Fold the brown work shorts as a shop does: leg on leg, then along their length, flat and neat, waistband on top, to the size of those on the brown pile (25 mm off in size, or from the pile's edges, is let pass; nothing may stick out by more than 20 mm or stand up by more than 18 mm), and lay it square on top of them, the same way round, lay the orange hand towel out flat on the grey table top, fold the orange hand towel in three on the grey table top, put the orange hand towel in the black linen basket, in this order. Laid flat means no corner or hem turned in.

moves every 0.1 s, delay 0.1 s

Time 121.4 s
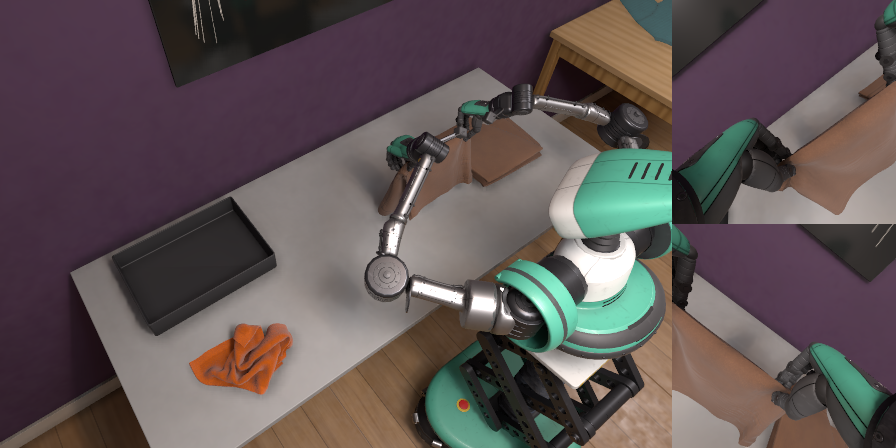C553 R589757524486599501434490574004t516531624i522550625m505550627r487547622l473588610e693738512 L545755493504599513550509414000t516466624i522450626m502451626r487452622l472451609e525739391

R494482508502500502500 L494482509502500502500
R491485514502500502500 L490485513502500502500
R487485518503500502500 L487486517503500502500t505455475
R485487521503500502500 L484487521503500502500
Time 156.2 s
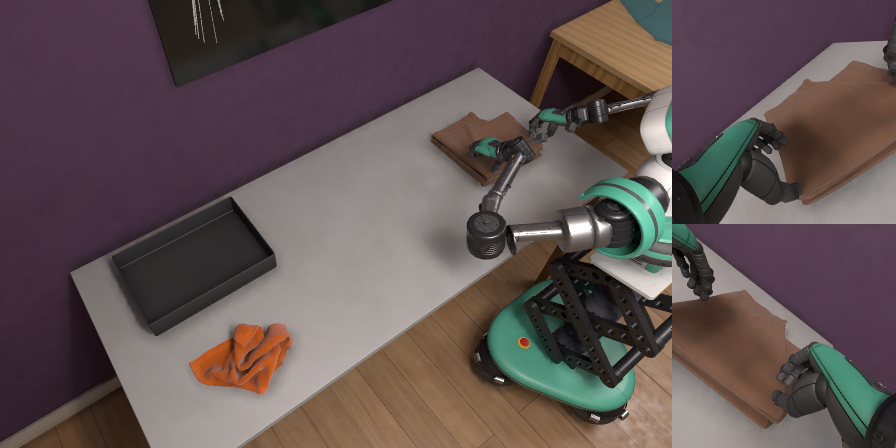C553 R667802567485599505433486573014t515533624i521561626m504561625r487561622l472564609e775757567 L618801538501599514550512414060t515491625i521416626m504415625r487415622l472413609e591757434

R501500500497501496500 L497500504495498498500e499495510
R501500500497501496500 L497500504495499498500
R501501500497501497500 L497500503495499498500
R501502500498500498500 L497501502495498498500
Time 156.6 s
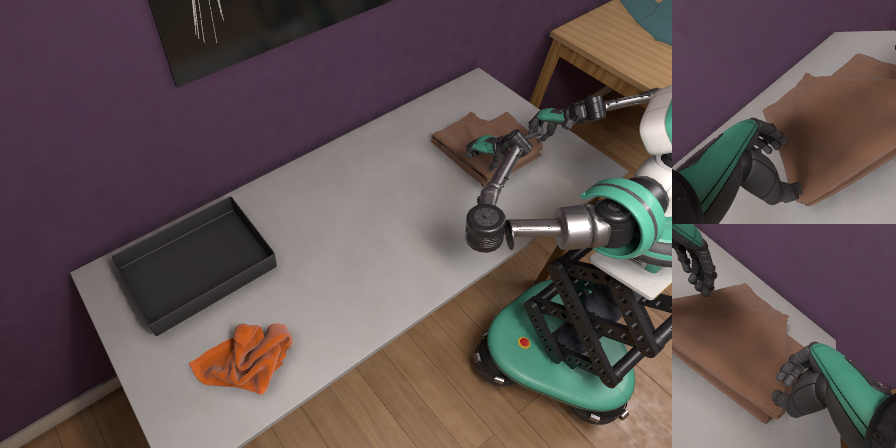C553 R667802567490599501433493574014t515533624i521561626m504561625r487561622l472564609e774757568 L617801540503600508551505414060t515491625i521416626m504415625r487415622l472413609e591756437

R501507500499500499500 L498505501
R501510500 L498509501
R501511499 L499512500
R500509500 L500512500
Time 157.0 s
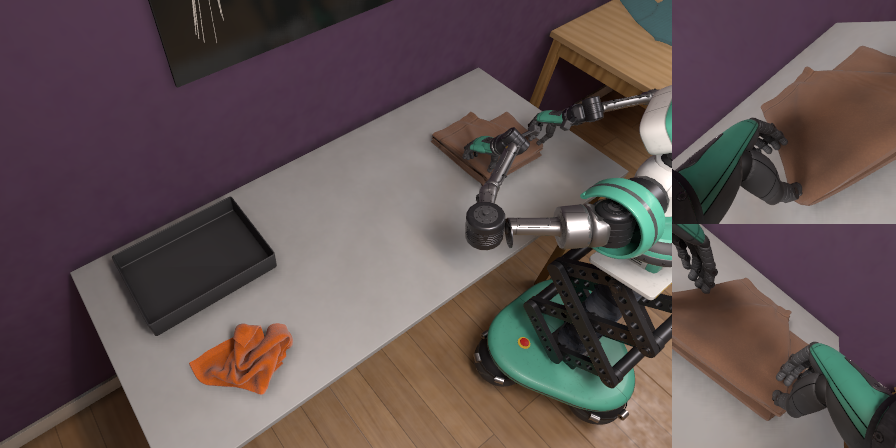C553 R668805567491600499433495574014t515533624i521561626m504561625r487561622l472564609e773757568 L616803540504600504553501415060t515491625i521416626m504415625r487415622l472413609e591756439

R500509500 L500510500
R500508500 L500509500
R500507500 L500508500
R500505500 L500507500t500500499
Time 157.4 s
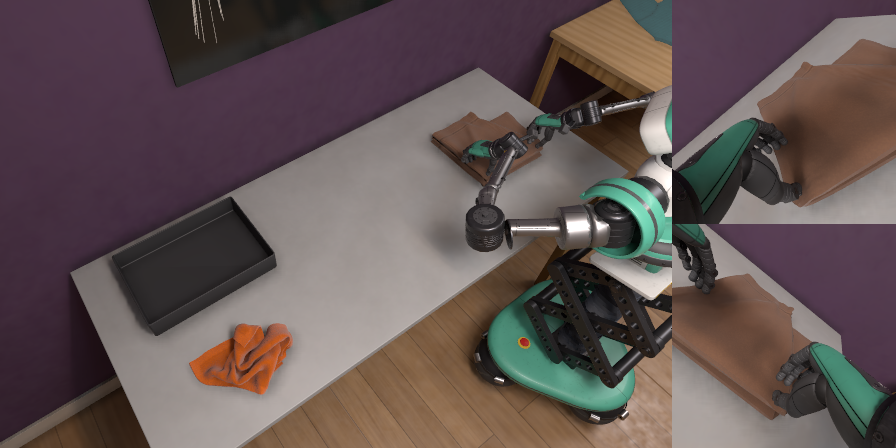C553 R668809567491600499433494574014t515533624i521561626m504561625r487561622l472564609e773759567 L616808540504600504553501415060t515491625i521416626m504415625r487415622l472413609e592758439

R500503500 L500505500
R500502500
Ri500499499
Lt501499500i500500499
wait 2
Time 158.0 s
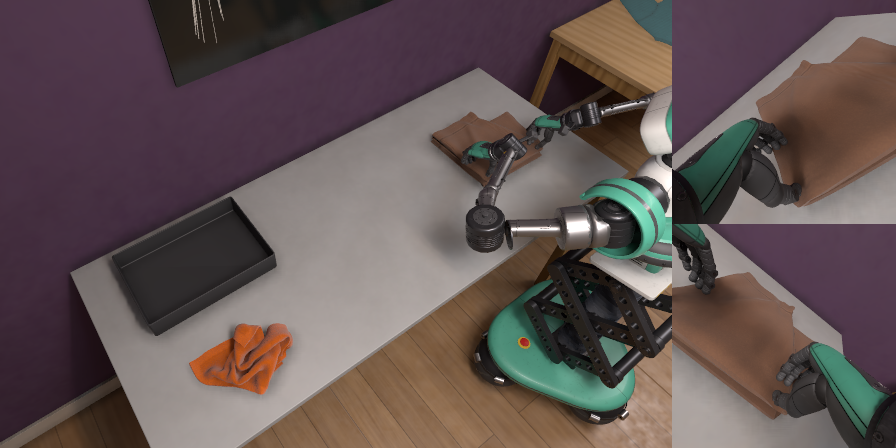C553 R668810567491600499433494574013t515532624i521561625m504561625r487561622l472564609e773759567 L616808540504600504553501415060t515491624i521416625m504416625r487415622l472413609e592759439

Lt501499501
Rt500501500
L500502500
R500497500 L500498500i500500501
R500492500 L500494500
R500488501 L500490500t501499500
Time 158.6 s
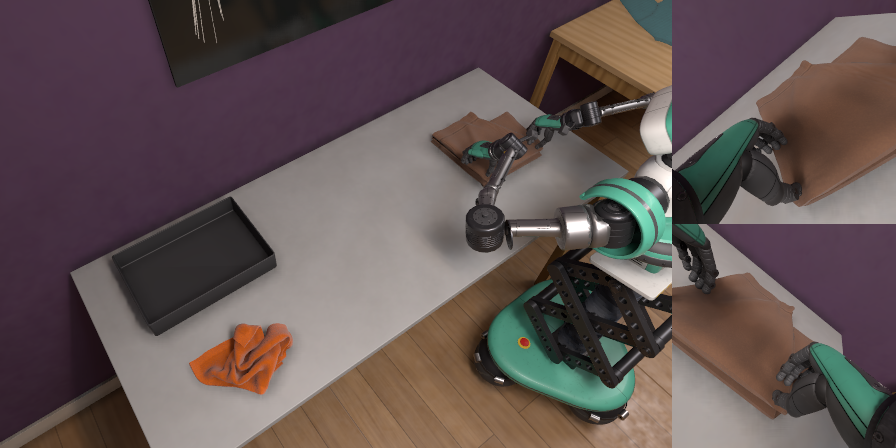C553 R668808567491600499433494574013t515533624i521561625m504561625r487561622l472564609e773759567 L616807540504600504553501415060t515491625i521415626m504415625r487415622l472413609e592758439

R500486500e499492501 L500489501
R500485501e500492501 L498490503
R500485503501500502500t500499500e503492500 L496492506
R500485508 L493495510t499501500
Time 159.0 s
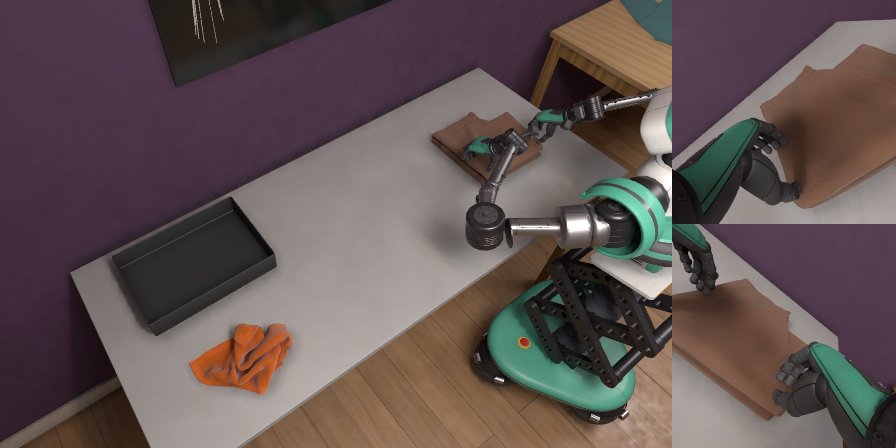C553 R668803568490600500434493575013t515533624i521560625m504561625r487561622l472564609e774756567 L616804541504600504553501415059t516490624i521415626m504415625r487415622l472413609e592757440

R500484511502500503500 L490496514
R501485513502500503500 L488498516
R501486513502500503500 L489501516
R501487512502500503500 L491504513
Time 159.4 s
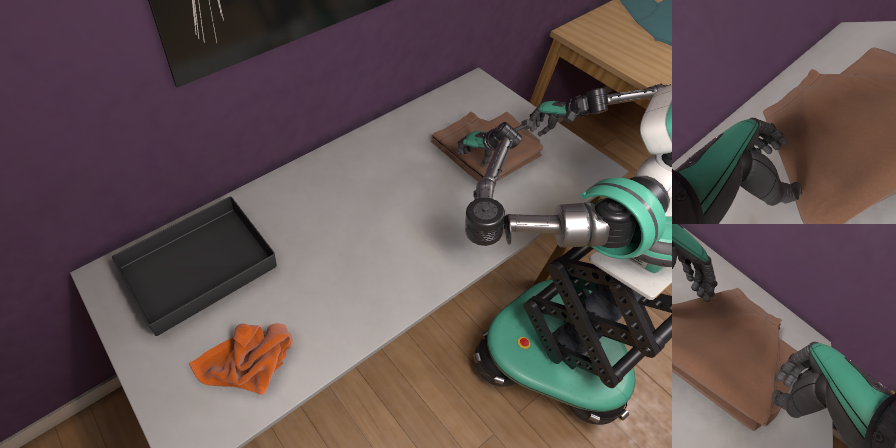C553 R668797572487599502434490574013t515532624i521560625m504561625r487561622l472564609e776754567 L612803547504600504553501415060t515491625i521415626m504415625r487415622l472413609e592757443

R502488511502500503500 L494507509
R502489511502500503500 L497509504
R503490510 L499510501
R503492509501500502500 L500510500
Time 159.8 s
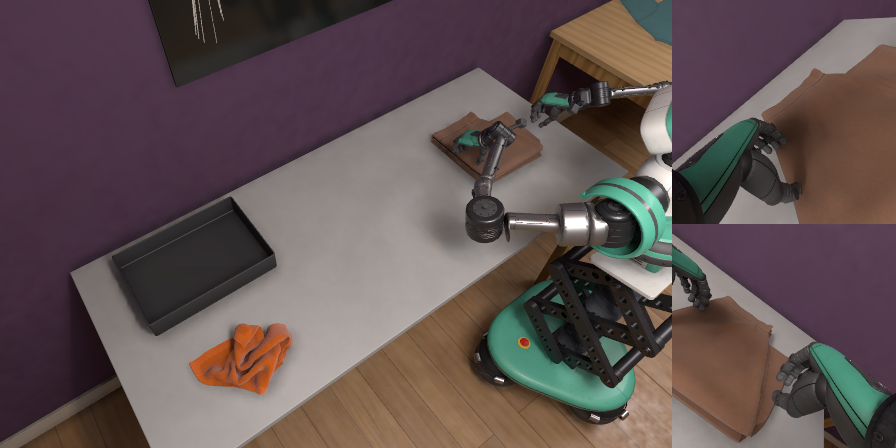C553 R669792577483598505434485574013t515532624i521560625m504561625r487561622l472564609e779753566 L609806550504600504553501415060t515491625i521415626m504415625r487415622l472413609e593758446

R502494508501500502500 L500510500e500500500
R501496505 L500507500
hold
L500502499
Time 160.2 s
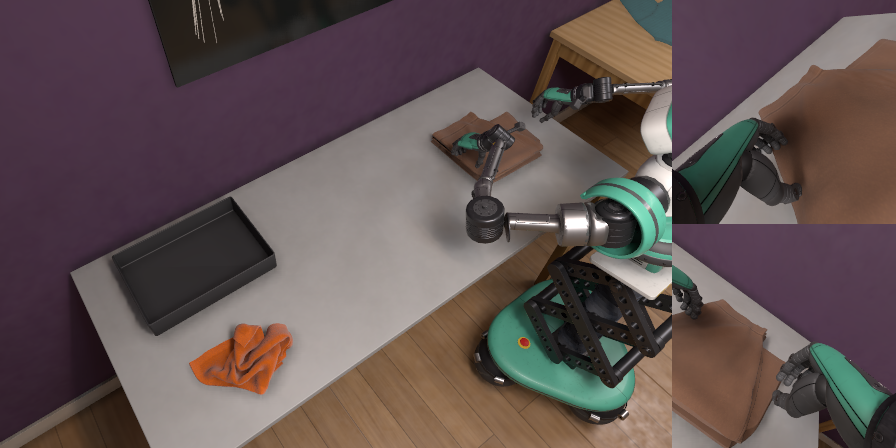C553 R669790580481598506435483574013t515532624i521560625m504561625r487561622l472564609e780752566 L609809550504600505553502415060t515491624i521416626m504416625r487415622l472413609e593758446

hold
Lt501499500
Li500500499
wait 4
R501498501501499501500 L500495500
R502495503502499502500 L500487500
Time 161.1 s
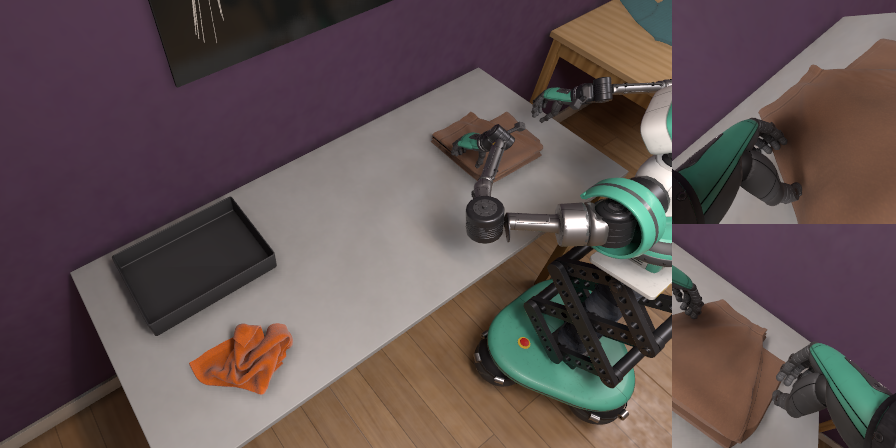C553 R669790580481598506435483574013t515532624i521560625m504561625r487561622l472564609e780752566 L609808550504600504553501415060t515491624i521415625m504416625r487415622l472413609e593758446

R502492505503500503500 L500480499501500501500i500501501
R503490505504500503500 L500476498503501501500i500500501
R503489505504499504500 L499473494506502502500
R503488505504499504500 L497471491510502503500
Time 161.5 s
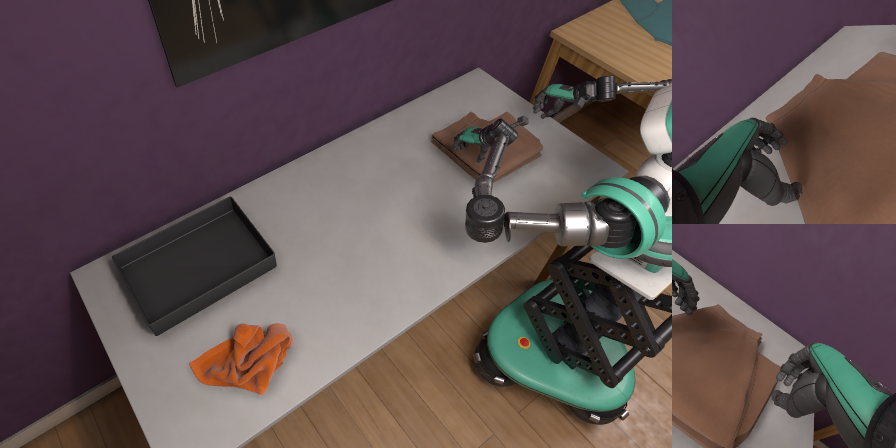C553 R670786582476596511435476572013t515532624i521560625m504561625r487561622l472564609e784751564 L609799549503600509552506415060t515491624i521415626m504415625r487415622l472413609e592756443

R503488505504499504500 L496471488512502504500
R503487505504499504500 L495472486512502505500
R502487505504499504500 L495473485511502505500
R502488506504500504500 L494474486511503504500
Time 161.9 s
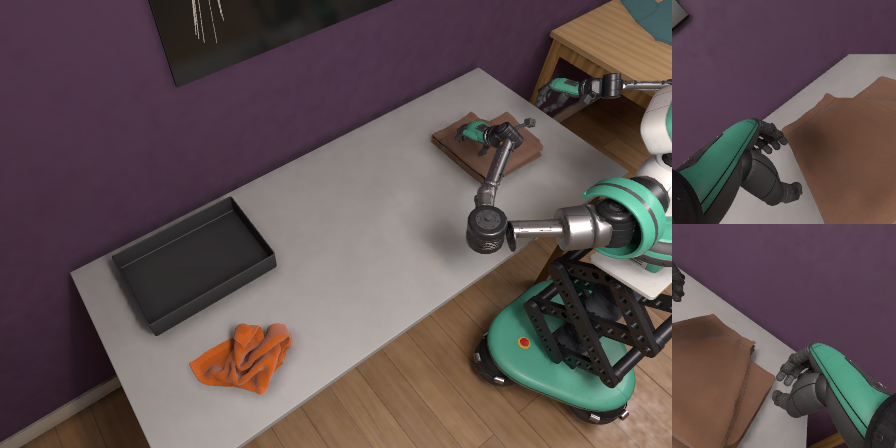C553 R671782584471595515435469570013t515532624i521560625m504561625r487561622l472564609e786750563 L607788545497597523549522415060t515491624i521415626m504415625r487415622l472413609e591754435

R502489505504499504500 L493476487510503504500
R502490504504499503500 L493478487509502504500
R501490504504499503500 L494482489507501503500
R500492503503500503500 L494485491506501502500
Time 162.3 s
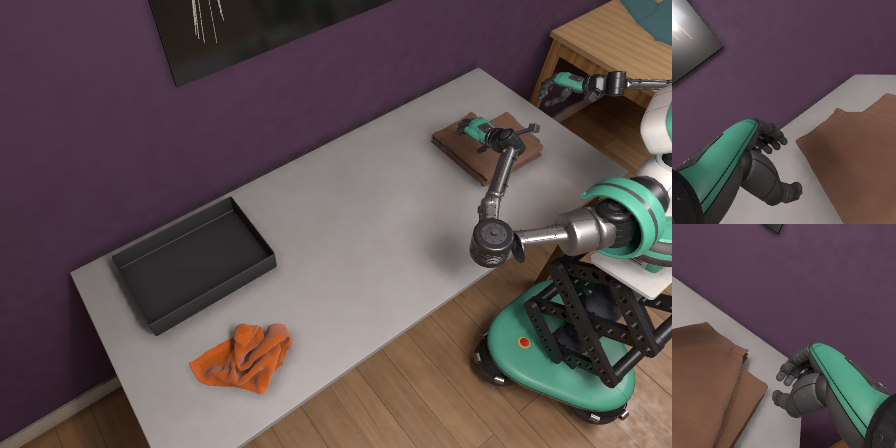C553 R671776587466592521436461566013t515532624i521560625m504561625r487561622l472564609e790749561 L604778540492592538544537418060t515491624i521415626m504415625r487415622l472413609e591751421

R500495502 L496491495
L499497498501500501500
hold
L500500500500500500500
